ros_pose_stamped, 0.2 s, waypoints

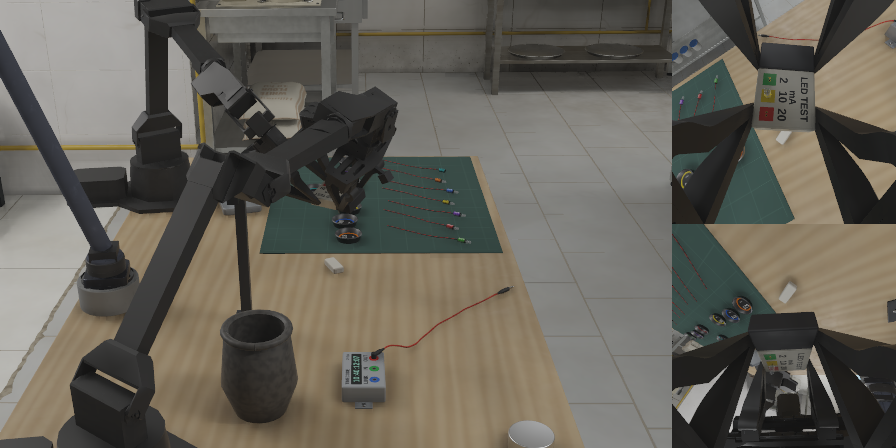R 402 9 162, -17 45 -88, -62 -74 -26, 49. L 363 44 157, 64 -29 -72, -62 -74 -25, 49. Camera 226 -1339 720, 10 91 -41, 99 -12 -1
right_pose: {position: {x: 0.4019, y: 0.0095, z: 0.1618}, orientation: {x: -0.921, y: 0.302, z: 0.158, w: 0.191}}
right_gripper: {position: 0.0492}
left_pose: {position: {x: 0.3631, y: 0.0441, z: 0.1573}, orientation: {x: 0.853, y: -0.361, z: 0.377, w: 0.010}}
left_gripper: {position: 0.0491}

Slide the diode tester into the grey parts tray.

right_pose: {position: {x: 0.4019, y: 0.0095, z: 0.1617}, orientation: {x: -0.921, y: 0.302, z: 0.158, w: 0.191}}
right_gripper: {position: 0.0660}
left_pose: {position: {x: 0.3631, y: 0.0441, z: 0.1573}, orientation: {x: 0.853, y: -0.361, z: 0.376, w: 0.011}}
left_gripper: {position: 0.0391}
